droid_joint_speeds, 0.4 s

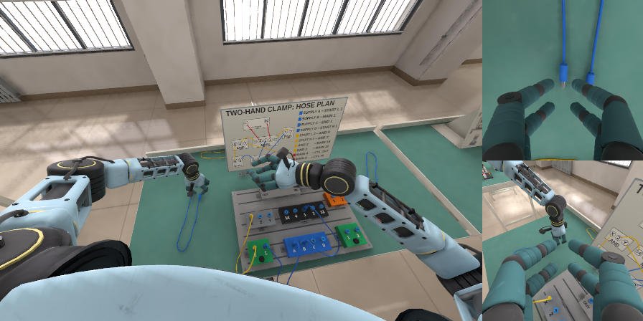R joints 30 47 -50 128 70 -45 72, 397 18 341, 22 84 -50, 97 -25 0, 14, tips 19 -15 131, 19 15 131, -19 15 131, -19 -15 131. L joints 52 47 -93 78 68 -55 -43, 442 286 32, 0 0 -100, -15 99 0, 22, tips 19 19 131, 19 -19 131, -19 -19 131, -19 19 131. Torso joints 886. Base. Camera 126 14 765, 58 11 -81, 18 -98 0

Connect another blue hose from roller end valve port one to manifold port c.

[0.00, 0.00, 0.00, 0.00, 0.00, 0.00, 0.00, 0.88, 0.000, 0.000, 0.000, 0.000, 0.000, 0.000, 0.000, 0.000, 0.000, 0.000, 0.000, 0.000, -0.04, -0.14, -0.09, -0.25, 0.06, 0.15, -0.08, 0.82, 0.000, -0.006, 0.000, 0.000, 0.009, 0.000, 0.000, 0.008, 0.000, 0.000, -0.005, -0.001, -0.001, 0.000, 0.000, 0.000]
